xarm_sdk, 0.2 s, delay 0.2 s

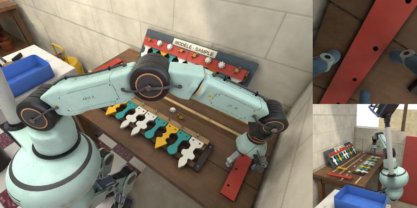R 307 -587 29, 0 1 -100, 1 100 1, 82, tips 0 -49 147, 42 24 147, -42 24 146. Base. Camera -144 -540 676, 55 43 -71, 60 -80 -2
arm.set_servo_cartesian([307.2, -587.1, 29.5, 179.5, -0.2, 179.7])
arm.set_gripper_position(488)
arm.move_thumb(0.0, -49.2, 146.9)
arm.move_index(42.3, 24.1, 146.8)
arm.move_middle(-42.2, 24.0, 146.4)
base.move(0.0, 0.0, 0.0)

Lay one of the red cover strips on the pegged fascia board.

arm.set_servo_cartesian([307.2, -587.8, 12.1, 179.5, -0.1, 179.6])
arm.set_gripper_position(491)
arm.move_thumb(0.0, -49.5, 146.9)
arm.move_index(42.7, 24.2, 146.8)
arm.move_middle(-42.2, 25.0, 146.4)
base.move(0.0, -0.2, 0.0)
